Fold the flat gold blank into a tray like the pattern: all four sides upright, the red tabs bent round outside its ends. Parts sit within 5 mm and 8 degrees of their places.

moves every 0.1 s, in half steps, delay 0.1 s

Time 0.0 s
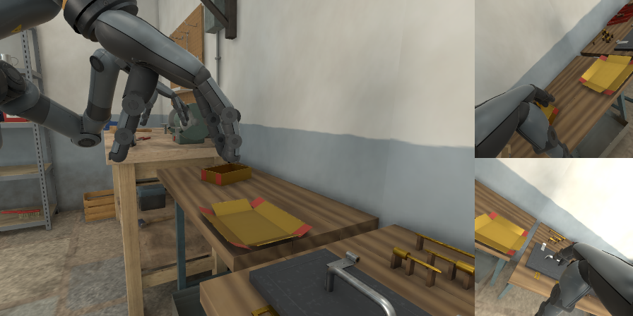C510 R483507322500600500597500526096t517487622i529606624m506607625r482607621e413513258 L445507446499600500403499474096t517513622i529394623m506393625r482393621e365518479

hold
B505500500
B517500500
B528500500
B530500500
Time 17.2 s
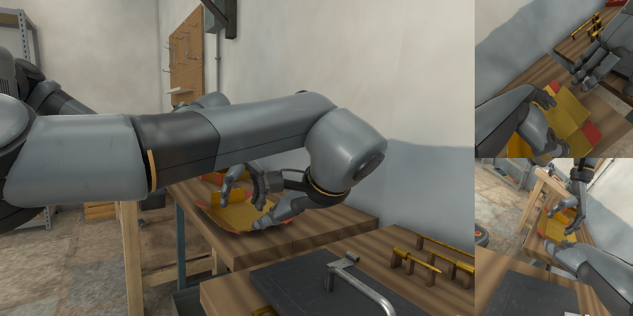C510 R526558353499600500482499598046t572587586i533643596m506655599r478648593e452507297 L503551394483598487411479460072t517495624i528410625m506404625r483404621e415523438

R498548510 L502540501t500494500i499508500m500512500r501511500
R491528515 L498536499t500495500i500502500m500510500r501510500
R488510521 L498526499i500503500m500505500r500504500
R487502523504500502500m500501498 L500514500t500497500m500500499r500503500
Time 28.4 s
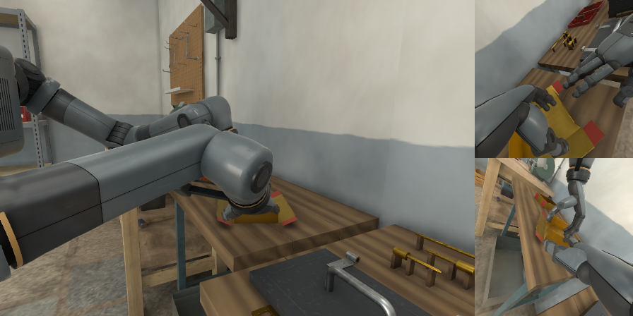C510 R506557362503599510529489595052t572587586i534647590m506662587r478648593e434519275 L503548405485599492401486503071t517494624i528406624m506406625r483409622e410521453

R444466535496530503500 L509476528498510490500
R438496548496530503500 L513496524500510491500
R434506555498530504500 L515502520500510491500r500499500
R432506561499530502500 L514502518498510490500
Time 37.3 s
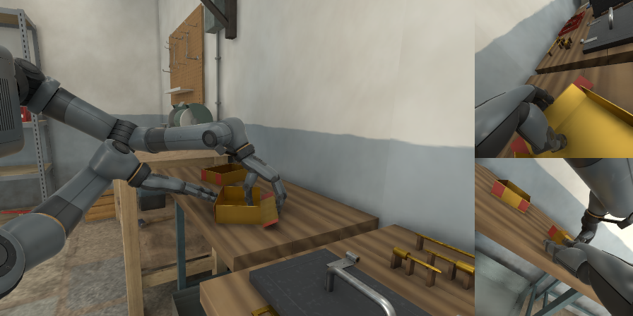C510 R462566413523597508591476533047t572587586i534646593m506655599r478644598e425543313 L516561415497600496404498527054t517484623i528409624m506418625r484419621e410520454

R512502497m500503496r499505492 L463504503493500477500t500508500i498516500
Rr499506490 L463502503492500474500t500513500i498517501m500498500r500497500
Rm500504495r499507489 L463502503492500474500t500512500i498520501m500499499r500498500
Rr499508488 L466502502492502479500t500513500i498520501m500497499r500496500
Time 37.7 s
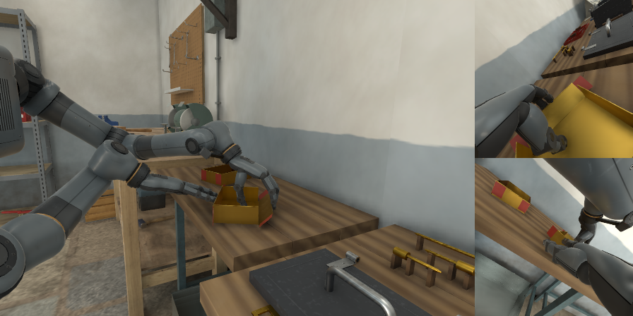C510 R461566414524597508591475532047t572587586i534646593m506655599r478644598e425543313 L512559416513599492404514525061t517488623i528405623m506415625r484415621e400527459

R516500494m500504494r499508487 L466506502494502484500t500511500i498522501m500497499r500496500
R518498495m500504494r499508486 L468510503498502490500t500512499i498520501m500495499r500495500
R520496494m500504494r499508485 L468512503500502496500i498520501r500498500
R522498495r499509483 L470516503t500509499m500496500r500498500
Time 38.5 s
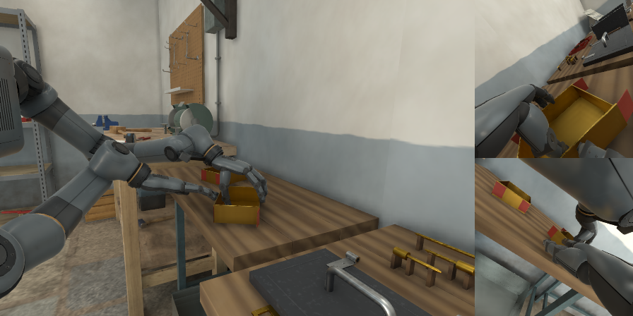C510 R462566414524597508591475533048t572587586i534646593m506656598r478644593e425542312 L505557416525596488407527523081t516500624i528401624m506405624r483408621e389533462

Rr499511486 Lt501474499i498523502m500512500r500503500
Rm500504494 Lt502464495i497531502m500517499r500506500
Rr499510487 Lt500512499i499512502m500506500r500502500
Rm500503496 L483514499t499522500i499514502m500506500r500502500
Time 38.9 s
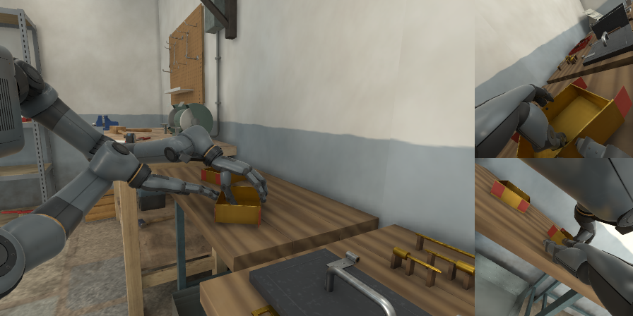C510 R462566414525597508591474533049t572587586i534646593m506657595r478646594e425543313 L505558416526596488407528523052t518470622i529399623m506404625r483407621e388533462

Rm500502497r499509486 Li499515502m500506500r500502500e486500511
R511500494r499509485 L496510498i498522503m500512500r501507501
R494500495m500502498r499510484 L516506499501504503500t499515499i498520503m500508500r500503501
R478494496e496502503 L527492499501502507500t499516499i498519503r500500501
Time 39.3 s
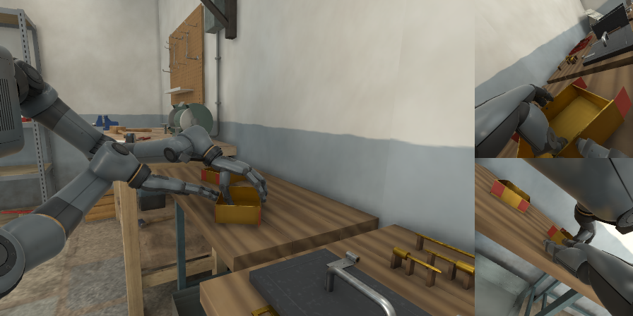C510 R462566414525597508591474532049t572587586i534646593m506658595r478646594e425543313 L505558416525596488407527523074t518492624i529398623m506404624r483407621e389532463

R470482499m500499502r499505492 L526466501504502511500t499513499m500501500r500495500
R479462492501502503500m500497504r501495508 L516438503505510509500t500504500i500502501m500496500
R498440477502506501500r501493512 L498422510505524504500t500497500i501491499m500495500
R515438463504508500500r501494511 L486436511505532503500t500490501i500499499m500505500r500505500
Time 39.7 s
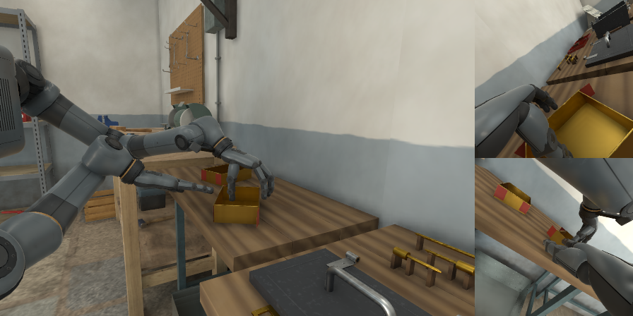C510 R458560412522597508592476530049t572587586i534646593m506657596r477653585e424543313 L509549417517598489407520529079t517508623i527416626m506408624r483405621e398523465

R531458457505508498500 L486468511507536503500t500486501i500499499m500505500r501509500
R542476453504508497500e508490464 L487492509507536503500t500493500r500504500
R548482454504508497500e510488460 L488500507505536503500t500495500i500502500m500504500r500504500
R548480454504506497500 L486502507505534503500t500496500m500503500r500503500
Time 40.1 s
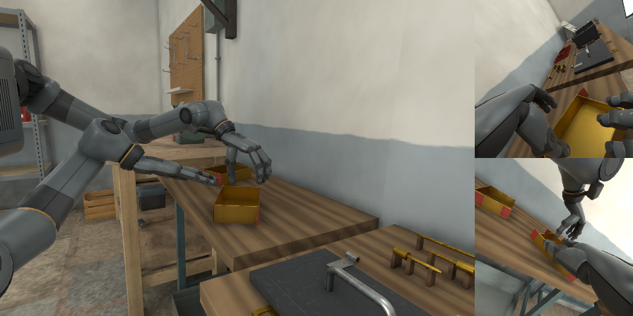C510 R465552403524597510594474524048t572587586i534646593m506656597r478647594e425541305 L506543419513599490417516554066t517496624i527413625m506412624r484412621e399516470

R550480455504506497500 L485500504505534503500t500492500i500504500
R550480455504508497500 L485500499507536503500t500498500i500501500r500501500
R552482456504508497500 L486502498506536505500t500494500i500503500m500502500
R552482460504508497500 L487504494505536504500t500501500i500499500m500501500
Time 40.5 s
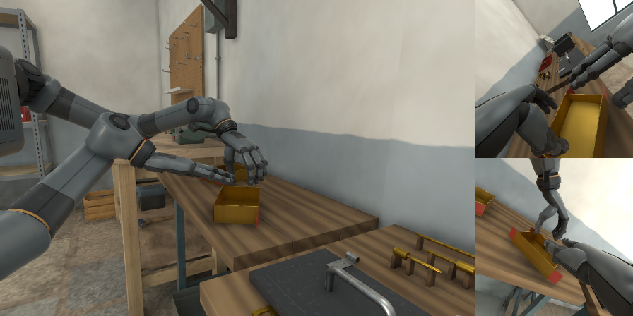C510 R474548394526596511594472519048t572587586i534646593m506656597r478647594e426540300 L503543420509599492432513572058t517490624i527416625m506415624r484415621e401514471

R550482464504508497500 L488506492505536503500t500501500m500499500
R548484467504508495500e508488479 L488508488507536503500i500498500m500499500
R544486472504508495500e509488482 L487508485507534503500r500501500
R542486476504508495500 L490506484507534503500
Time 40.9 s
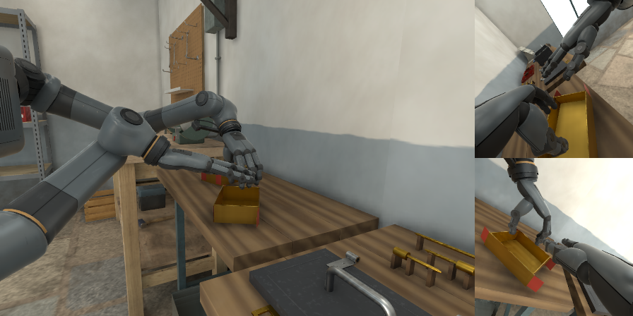C510 R485544386529595512594470513048t572587586i534646593m506656597r478647594e427538295 L500544418505600494453508588059t517491624i527416625m506415624r484414621e405511468

R539488478504508497500 L491506482507536503500
R534490483504508497500 L491508482506536505500
R532492488504508497500 L493508481505534504500
R524494491504506497500 L495504487505526503500
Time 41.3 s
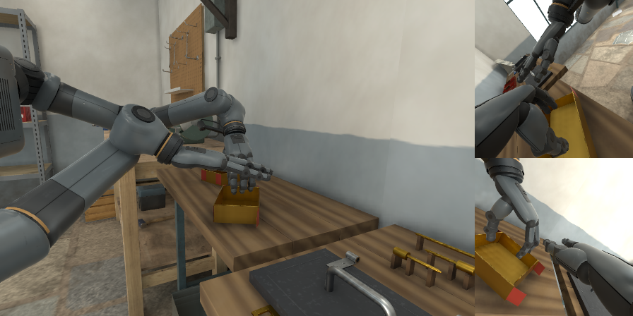C510 R494542382531594513594467506048t572587586i534646593m506656597r478647594e428536293 L498546414501600498478502598060t517491624i527415625m506415624r484415621e411508464

L498502495504514502500
hold
hold
hold
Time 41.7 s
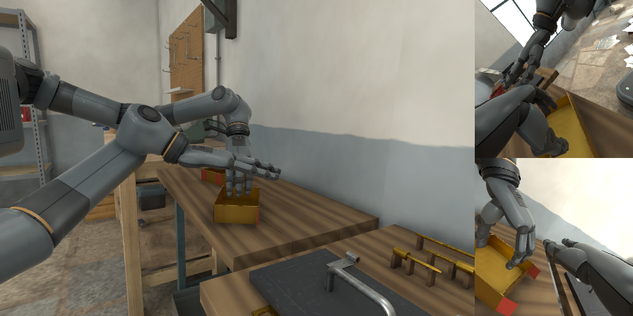C510 R497541381533593514594466503048t572587586i534646593m506656597r478647594e428536293 L497547413500600500491500600060t517491624i527415625m506415624r484415621e414506461

Rt501498502i500498502m500500501
Rt506481512i499490512m500494508r500499501
Rt497450530i497477522m500478520r501493508
Rt468421536i496469525m500464524r502477519
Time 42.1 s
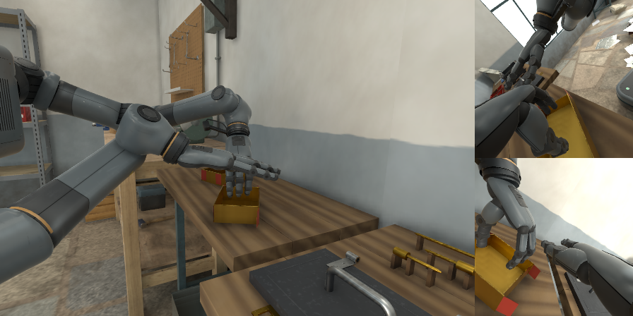C510 R497541381533593514594466503053t575578592i533641599m506654601r478645596e428536293 L497547413500600500491500600060t517491624i527415625m506415624r484415621e414506461

Rt447420525i497470520m500462519r503474519
Rt449444509i498480511m500474510r503471516
Rt472471498m500484504r502481508
Rt487488497m500492501r501488504
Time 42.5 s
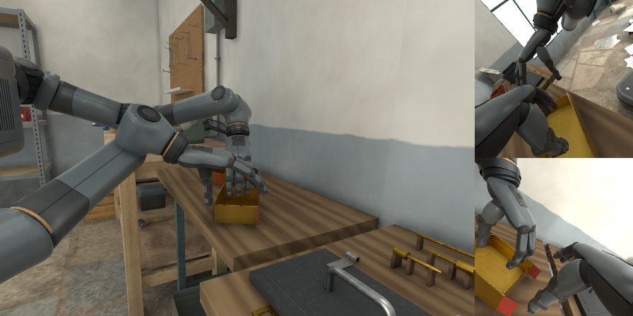C510 R497541381533593514594466504096t526494624i529608623m506613624r481615618e428536293 L497547413500600500491500600060t517491624i527415625m506415624r484415621e414506461

Rt494495498
R495512520500504500500t495498499 L493514501500504500500
R485534559500512500500 L483540508500512500500
R484546568500512500500e506514562 L475560510500512500500
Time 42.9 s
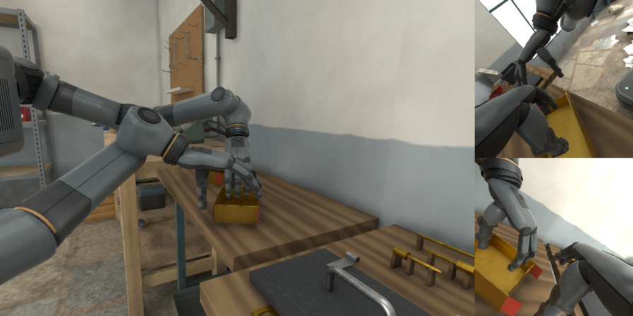C510 R496543384533593513594466501096t518487622i529605624m506607625r482607621e428536295 L496549413500600500493500600060t517491624i527415625m506415624r484415621e414507461

R490544540500506500500 L472564507
R505532509 L476556500
R515516496 L483544494
R527502495 L491530496
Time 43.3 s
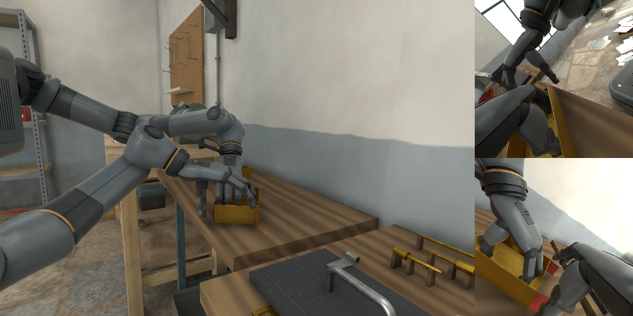C510 R495551391534593512594466497096t517487622i529605624m506607625r482607621e429539303 L491560414500600500497500600059t516492624i527416625m506415624r484415621e409513462

R536500499 L490530498
R537502502 L491530500i500497500
R532502508 Lt502498500
R529502514t501506502 Lt503497500
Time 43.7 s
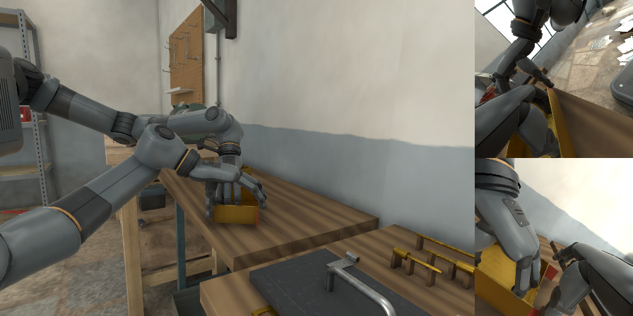C510 R501551391533594512594467497096t516480619i529605624m506607625r482607621e430537304 L491560414501600499496501600061t515493623i527416625m506415624r484415621e409513462

R523502522t502510504 L495530497t503497501
R518502528t504512505 L497530496t503496501i500497501m500499501
R513502533t506513505 L498530495i500496501
R510502531501502498500t510515506e511494523 L498530495502502501500t503494501
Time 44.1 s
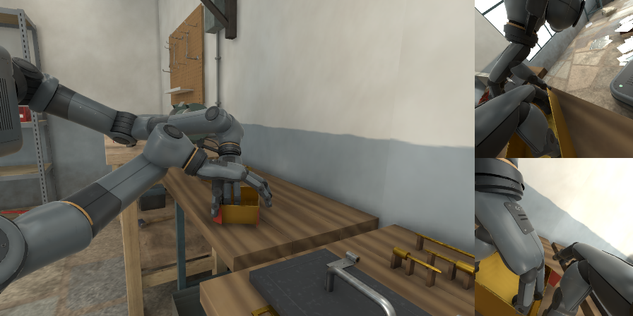C510 R504551394533594512594467498096t509480618i529605624m506607625r482607621e432536307 L491560413500600499496501600061t516495623i527418625m506416624r484415621e409513462

R507502528t513515506e509494518 L496530494t503494500i501493500
R506506507503502504500t515514506 L504520497t503493500i501492500m500498500
R505510480502502514500t517514506 L514498504t503493500i501491500m500497500
R503514461500502524500t518513505 L535490505t502494500i501493499
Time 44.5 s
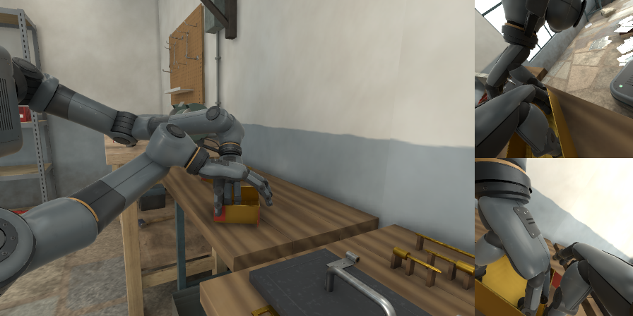C510 R504551396531594512595469500096t511487621i529605624m506607625r482607621e434536309 L491560413500600499497501600061t518492624i527415625m506416625r484415621e410513461

R498516453494502531500t513508503 L563492498t500497500i500496499
R494516457493500534500t500496499 L559508492t498502500i500502500m500501500
R491516476497498534500t493491497 L532526493t498503500i500504501
R486512493499500526500t491491497 L514530498t498504500i500505501
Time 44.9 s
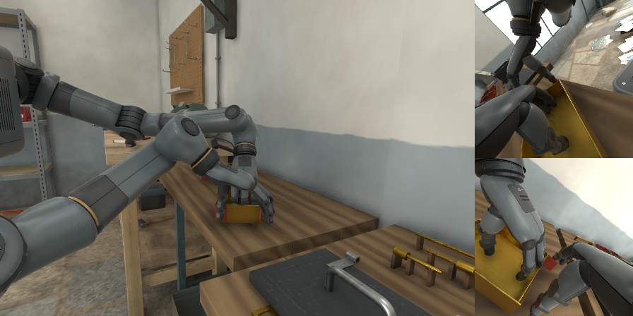C510 R503555387508599509600492501095t525495625i529605624m506607625r482607621e433536305 L502560413500600499497501600059t519489624i527411624m506414624r484415621e418508453

R474508503499500513500t494494498 L508532502
R471510506e493506492 L509532500t496504500
R471510504i499493503 Li500503500
R474510508i499491504 Lt495503500m500498500
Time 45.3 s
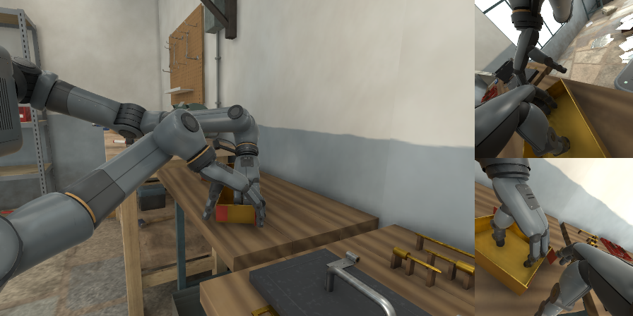C510 R498555387501600509600499500096t517488622i530613621m506607625r482607621e433536306 L503560412501600499497501600059t519491623i527413625m506417624r484415621e420507450

R480510515i499490504 Lt495502500m500497500
R487508523i499490504 L500532500m500496500
R494506528i499491503 L498532499t496501500i500503500
R500504529 Lm500495500
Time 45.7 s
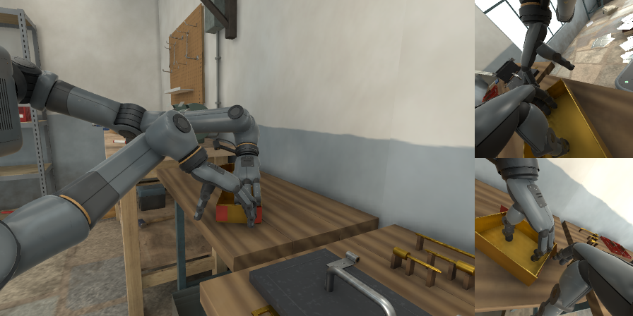C510 R493556389501600509600499500096t517487622i529604624m506607625r482607621e432537306 L503560412501600499497501600060t517493623i527414625m506417624r484415621e420507450

R503502526 L497532496
R507502523i500498501 L496530494m500494500
R509504519i500502500 L497530492t496500500i500503500
R506504520i500505499 Li500503500m500493500
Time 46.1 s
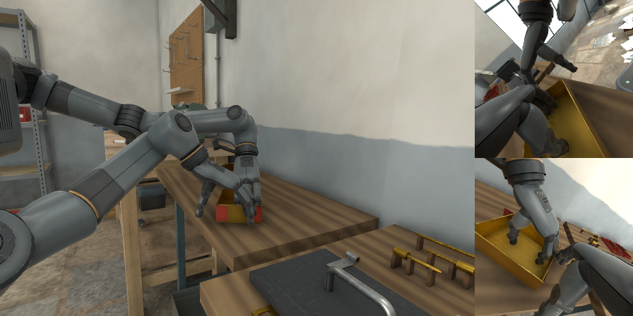C510 R494555392501600508600499499096t517487622i528599626m506607625r482607621e433536310 L503560412501600499496501600060t516493623i527415625m506417625r484415621e419508450

Ri501507498 Lm500492500
Ri501509497
Ri501510497 Lt498499501m500491500
R502504519i501512496 L497532492
R502504505i501513495 L496524498t498501500i500499500m500487499r500497500
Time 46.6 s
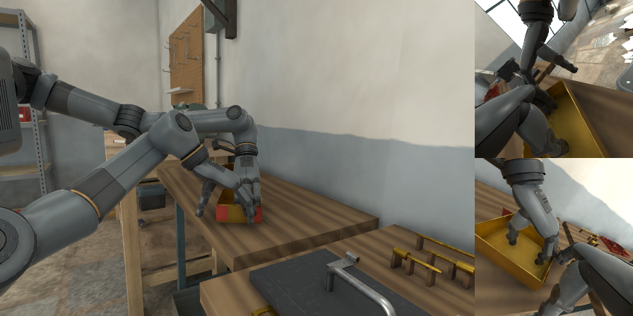C510 R494555392501600508600499497096t517487622i528599626m506607625r482607621e433536311 L503560412501600499495501600060t516493623i527416625m506418625r484415621e419508451

R501504478i501513495 L494512508t498502500i500498500m500486499
R503492460i501512495 L491490515t499504500i500496500m500486499r500496500
R507472457 L484462521t500506500i500496500m500490499e487488536
R507452475500490500500i500501500 L478432523498494499500t502507500i501493500m500499500r500495500
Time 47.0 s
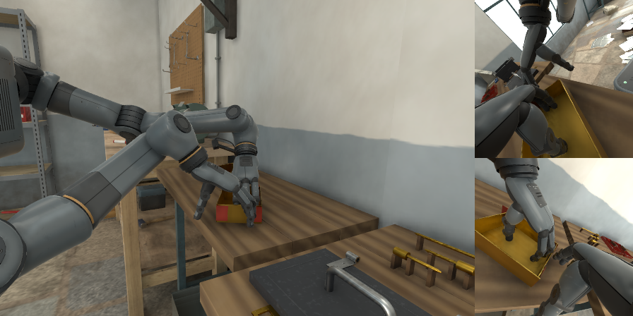C510 R494555388500600509600500500096t517487622i529608623m506607625r482607621e431537306 L502560414500600500496500600067t514493624i527414625m506405624r484412621e418508453

R511438492498476499500i500497501e526474483 L475416530495478497500t502510500i501489500m500498501r499491500
R512448508498466499500t500505502i499492503m500494500r501494500e526470486 L480432533490468498500t502513499i501489501m500494501r499486500
R509474519498464499500t500510502i499487502m500489500r501488500 L493466530488464497500t501513498i501490500m500490501
R503494526498464499500t500512501i498484501m500488500r501487500 L499490526488462497500t501509498i501492499r499492499
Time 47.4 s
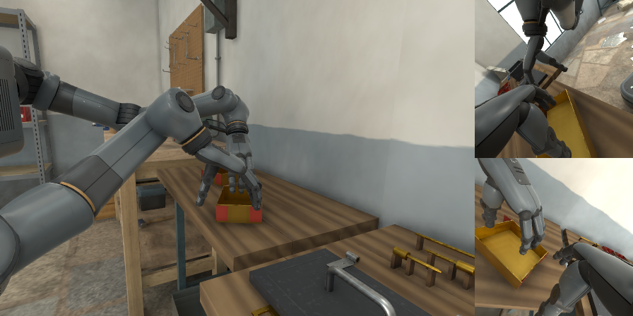C510 R496544386499600508598500519096t517489623i529605624m506604625r482604621e436532303 L497544421502600496480505598090t516506624i528400625m506399625r483400622e408507467

R502500529499462497500t500512501i499488500m500488500r501487500 L501496527489464495500i501495498m500496500r500495499
R500498533499462497500t500508500i499490500m500488500r501489500 L501496527489464495500
R499498535499464497500m500495500r501494500 L498498528488464497500
R501502536498464499500t500503498m500495500r500496500 L498498528491464496500
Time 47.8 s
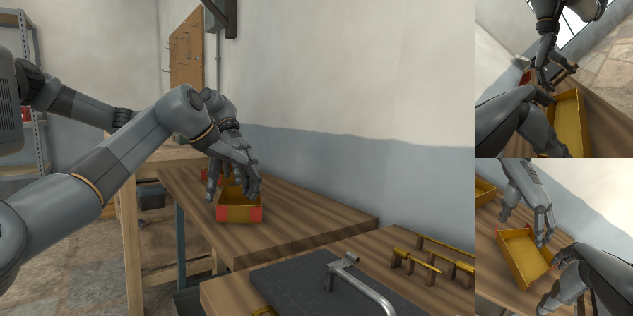C510 R496543392499600506591499542071t517503626i527590625m506591625r484589621e438530303 L498543425507599490457512589096t517513622i529398625m506393625r482394621e401510472

R500502538498464499500t500497500i500499500m500499500 L500498529491464496500
R500502538498464499500t500508501i500494500m500494500 L501498527489464495500
R501502540499464497500t500502500i500499500m500498500 L499500526489464495500
R501502540499464497500t500501499m500499500 L497500525491462496500
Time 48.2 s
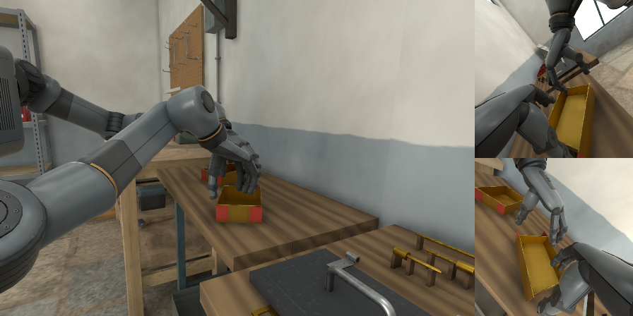C510 R496543400498600504576499565066t517503624i527585625m506586625r484586621e441527305 L498542431513598485435520573096t517513622i529398625m506393625r482394621e392514477

R499504539498464499500t500500499 L497502525490464498500
R500504538498464499500t500502500i500498500m500499500 L498502523489464495500
R502504538499464497500t500515499i499492499m500496499 L499504522489464495500
R501504536499464497500t500502500i500501500m500501500 L498502519491464496500
